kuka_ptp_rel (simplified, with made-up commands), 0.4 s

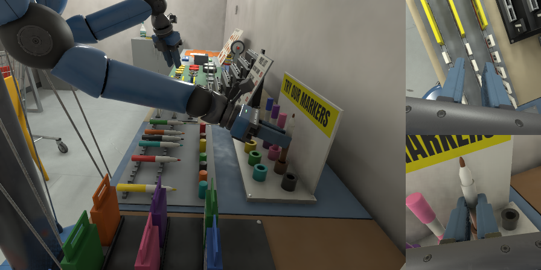R joints -28 15 56 -87 -41 -79, 655 -76 100, 93 -25 -28, -26 -96 0, 15. L joints 20 -18 130 -16 -92 -144, 347 380 173, 22 38 -90, 87 -50 0, 27. Torso joints 802. Base. Camera 453 -544 346, 2 88 -47, 100 0 5

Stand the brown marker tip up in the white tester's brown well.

R: PTP_REL {A1 0.04, A2 3.94, A3 -11.87, A4 -9.18, A5 -0.30, A6 12.08}
R: GRIP(26.8)
